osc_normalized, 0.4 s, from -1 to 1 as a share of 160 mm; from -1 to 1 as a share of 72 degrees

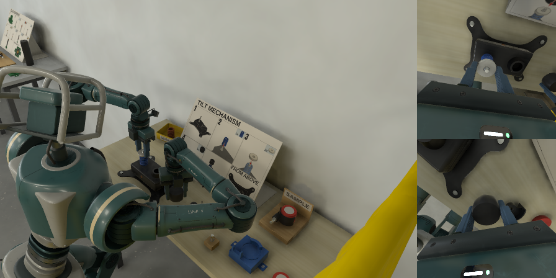R 331 -142 58, 0 0 -100, 82 -57 0, 51. L 377 82 111, -1 0 -100, -10 -100 0, 41. Base. Camera -284 -748 926, 64 50 -58, 64 -77 5

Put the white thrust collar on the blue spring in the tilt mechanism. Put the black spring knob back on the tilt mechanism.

[0.000, 0.000, 0.000, 0.000, 0.000, 0.000, 0.26, 0.000, -0.001, -0.002, 0.000, 0.000, 0.000, -0.09, 0.000, 0.000, 0.000]
